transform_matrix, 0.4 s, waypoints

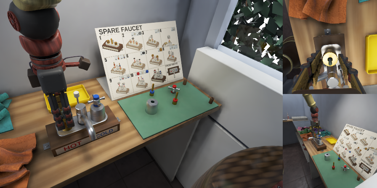R 440 385 967, 0 0 -100, 96 28 0, 46. Camera 57 256 1350, 76 -20 -62, -19 -98 9
matrix: -0.281 0.960 0.004 0.440 0.960 0.281 0.003 0.385 0.001 0.005 -1.000 0.967; gripper: 0.046

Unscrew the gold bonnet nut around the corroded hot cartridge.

matrix: 0.558 0.830 0.003 0.441 0.830 -0.558 -0.005 0.385 -0.003 0.005 -1.000 0.967; gripper: 0.032
